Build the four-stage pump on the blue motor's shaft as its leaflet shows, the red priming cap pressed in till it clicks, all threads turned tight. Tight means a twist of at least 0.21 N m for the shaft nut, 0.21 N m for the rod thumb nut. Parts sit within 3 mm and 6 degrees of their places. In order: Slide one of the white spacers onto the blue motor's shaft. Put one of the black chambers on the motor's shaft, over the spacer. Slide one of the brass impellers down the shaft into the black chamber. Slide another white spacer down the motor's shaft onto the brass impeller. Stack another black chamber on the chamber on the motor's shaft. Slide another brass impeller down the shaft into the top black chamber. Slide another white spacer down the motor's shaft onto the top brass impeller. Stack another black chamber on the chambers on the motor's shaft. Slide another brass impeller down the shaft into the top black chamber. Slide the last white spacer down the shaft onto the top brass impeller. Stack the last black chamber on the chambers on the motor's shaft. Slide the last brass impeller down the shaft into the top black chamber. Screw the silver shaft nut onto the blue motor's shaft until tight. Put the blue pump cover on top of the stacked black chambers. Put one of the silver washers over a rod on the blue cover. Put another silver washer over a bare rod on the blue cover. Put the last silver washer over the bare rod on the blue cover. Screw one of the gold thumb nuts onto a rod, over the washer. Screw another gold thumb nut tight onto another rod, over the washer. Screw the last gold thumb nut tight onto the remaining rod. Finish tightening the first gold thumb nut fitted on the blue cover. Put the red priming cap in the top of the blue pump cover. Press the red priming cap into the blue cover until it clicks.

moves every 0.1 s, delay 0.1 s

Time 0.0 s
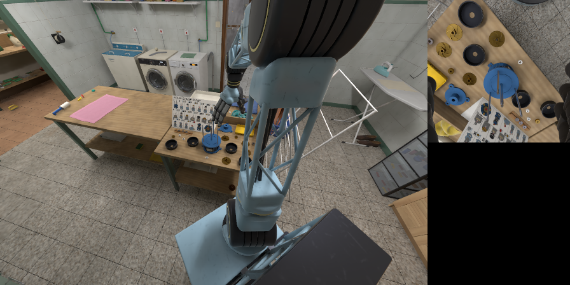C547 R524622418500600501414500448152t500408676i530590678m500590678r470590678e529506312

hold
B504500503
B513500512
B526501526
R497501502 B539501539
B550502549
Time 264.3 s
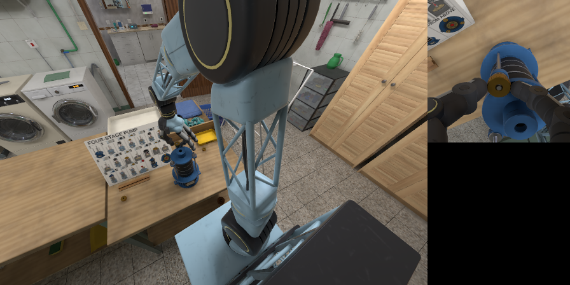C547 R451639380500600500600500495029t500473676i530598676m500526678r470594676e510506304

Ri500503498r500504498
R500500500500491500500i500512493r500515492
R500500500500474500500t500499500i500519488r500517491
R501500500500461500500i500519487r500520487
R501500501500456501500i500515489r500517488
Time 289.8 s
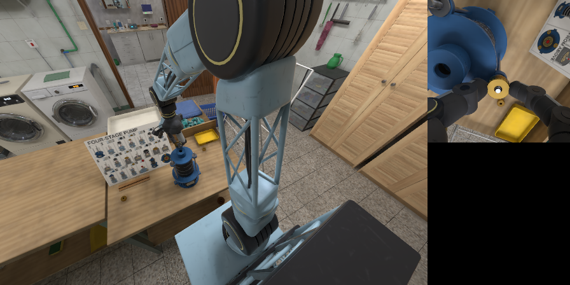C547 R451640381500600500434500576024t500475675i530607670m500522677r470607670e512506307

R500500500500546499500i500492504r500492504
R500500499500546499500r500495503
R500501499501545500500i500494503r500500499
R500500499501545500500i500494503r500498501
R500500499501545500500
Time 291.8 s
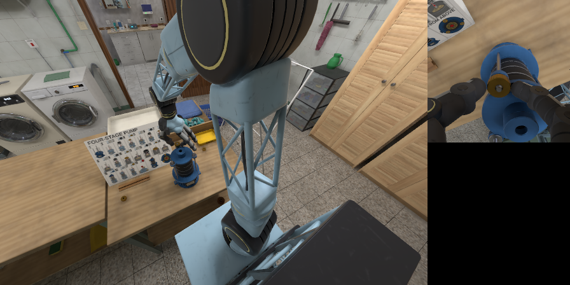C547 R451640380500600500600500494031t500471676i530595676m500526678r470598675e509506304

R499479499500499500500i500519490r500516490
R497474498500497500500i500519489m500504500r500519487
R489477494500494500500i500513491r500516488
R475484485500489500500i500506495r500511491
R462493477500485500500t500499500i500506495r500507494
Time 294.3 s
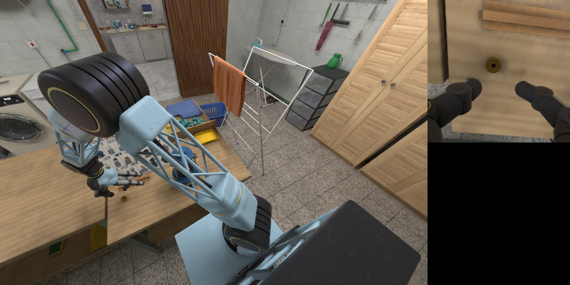C547 R373684331501600500586499551042t500466676i530625657m500531678r470624657e453532309

R498529499
R500518500
R501508500
hold
hold
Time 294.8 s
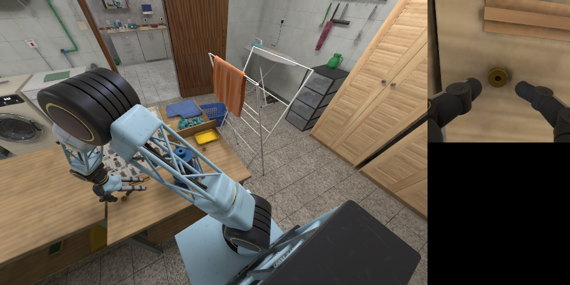C547 R372695331500600500586500550042t500466676i530625657m500531678r470624657e446539310

hold
R499507499
R498515498t500501500m500499500
R499520498t500505500m500495500
R500517499t500508500m500492500
R500509500t500511500m500489500
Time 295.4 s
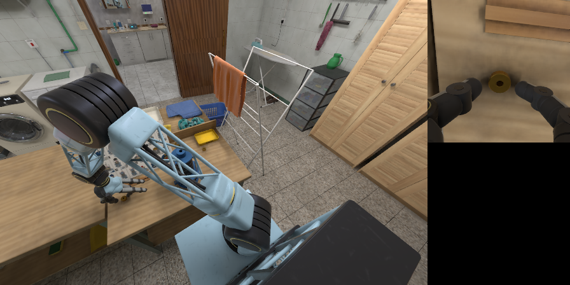C547 R371700330500600500586500550040t500467676i530625657m500530678r470624657e443542311

Rt500511500m500488500
Rt500502500m500499500
Rt500502499i500497502m500494498r500498502
Rt500506497i500494506m500489495r500493506
R502497500500499500500t500508497i500493506m500485494
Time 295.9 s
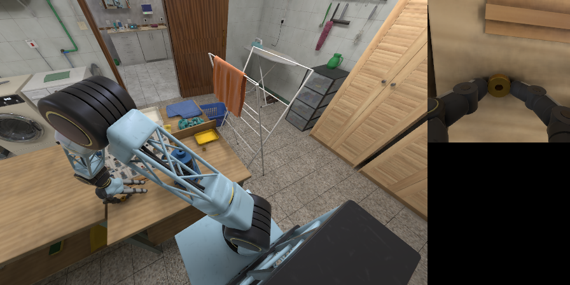C547 R371701330500600500586500550026t500474676i530624658m500524679r470624657e442543311

R502487501500498500500i500492506m500486495r500492506
R506472502500494500500i500492506m500488496r500492506
R512457504500489500500t500505499i500492506m500493498r500492506
R521450507500486500500i500492505r500492505e538468505
R528449509500485499500i500492505m500492498r500492505
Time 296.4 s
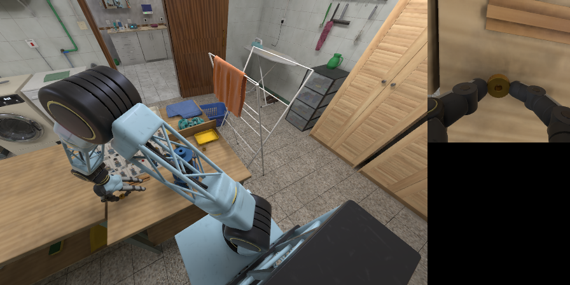C547 R373692331499600500582500557025t500474675i530613666m500522678r470612667e448537311

R533452511500484499500t500507498i500492505m500490497r500492505
R535454512499484499500t500508497i500492505m500488496r500492505
R539456513499484499500t500509497i500492504m500487496r500493504
R541458514499485499500t500509497i500495502m500485495
R542460513500484499500i500497501
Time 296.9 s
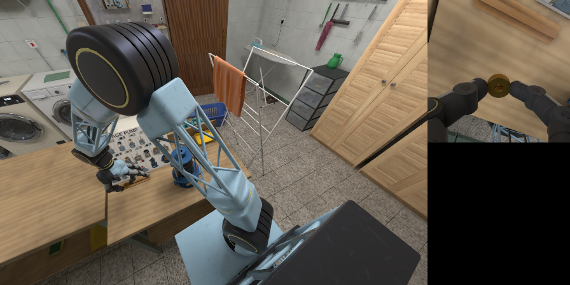C547 R389668336499600500564500577024t500475675i530601674m500523678r470601674e471521311

R543462514500484499500i500496501r500498501
R544463514499484499500
R545464515499485499500
R546465515499485499500
R547467515500484499500
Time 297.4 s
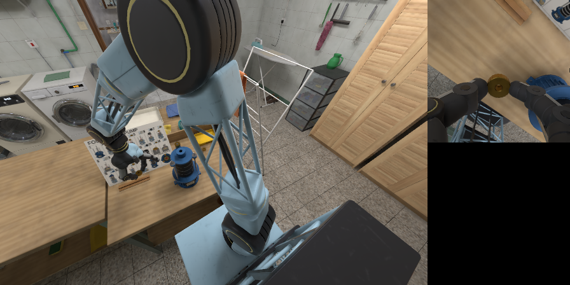C547 R413648344499600500538500593024t500475675i530594676m500522678r470598675e500508304

R548468516500484499500
R549469516499484499500
R549470516499487499500
R549472517499490499500
R550473517500494499500
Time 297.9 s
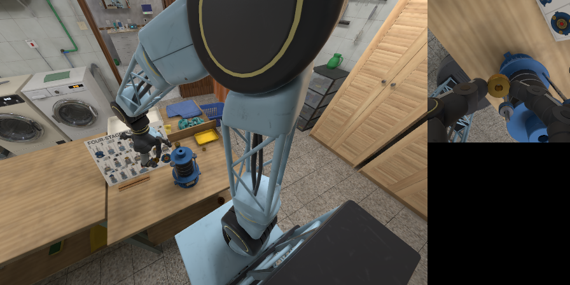C547 R435634351499600500515500599024t500475675i530594676m500522678r470598675e516504294

R552475517
R553478517
R553482518
R551491517
R546501516
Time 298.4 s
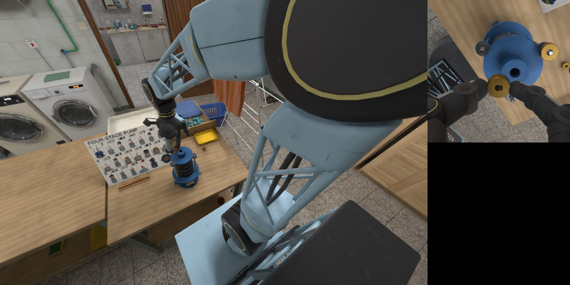C547 R460622360499600500509500600024t500475675i530594676m500522678r470598675e530502282

R535509511
R519514507
R507512503
R501507501
hold
